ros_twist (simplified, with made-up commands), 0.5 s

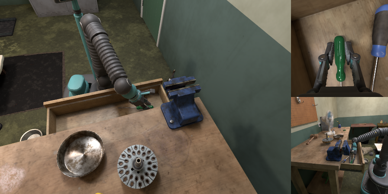R 374 -295 743, 57 4 -82, 7 -100 0, 23. Camera 309 -717 1480, 5 55 -83, 100 1 7

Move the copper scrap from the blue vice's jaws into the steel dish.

twist: {linear: {x: 0.000, y: 0.000, z: -0.003}, angular: {x: 0.00, y: 0.00, z: 0.00}}
gripper: {position: 0.042}
